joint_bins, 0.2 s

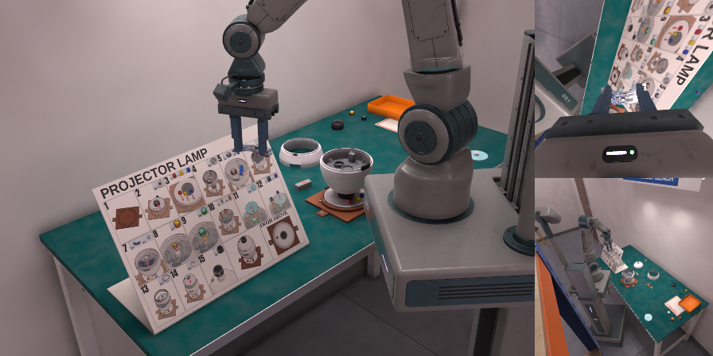R joints 46 6 34 127 -4 47 -75, 411 -79 283, 1 1 -100, 91 -41 1, 43. Torso joints 590. Base. Camera 363 983 790, 1 -88 -48, -100 1 -5

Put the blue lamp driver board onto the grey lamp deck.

140 118 112 148 137 116 158 122 128 128 128 128
